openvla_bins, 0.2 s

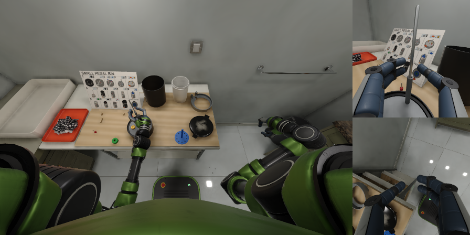R 498 64 675, 15 23 96, 45 85 -27, 24, tips 0 -21 145, 12 20 146, -12 20 146. L -273 -46 769, -61 -67 42, 79 -52 32, 24, tips 0 21 145, 12 -20 146, -12 -20 146. Base. Head 0 58. Camera 1643, 0 -53 -85

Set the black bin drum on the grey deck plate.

128 128 128 128 128 128 50 128 128 128 128 128 128 128 128 128 128 128 128 128 128 128 48 128 128 128 128 128 128 128 128 128 128 128 128 128 128
